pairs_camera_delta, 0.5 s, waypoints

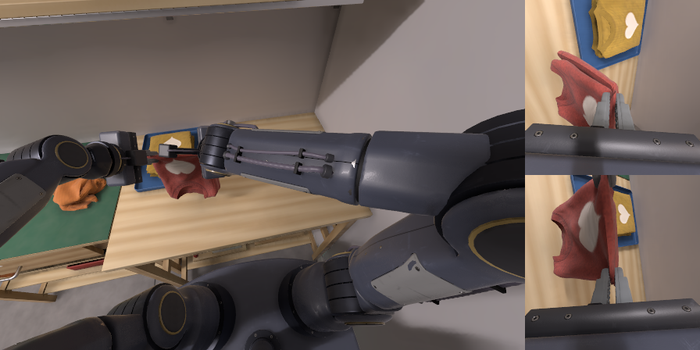R -152 -57 524, -40 -8 91, -7 -99 -11, 7. L -289 -46 515, 12 -12 99, -7 -99 -12, 7. Base. Head -9 54. Camera 1451, 0 -58 -81

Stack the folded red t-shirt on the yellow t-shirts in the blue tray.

R: position x=-55 y=-10 z=+7 rotation rx=-0.2 ry=-4.0 rz=-5.4 grip=-1 | L: position x=-53 y=+5 z=-3 rotation rx=-0.1 ry=-4.3 rz=-5.8 grip=-3 | base forward=+0 left=+0 turn_left=+0.0 | head pan=-0.2 tilt=-0.2
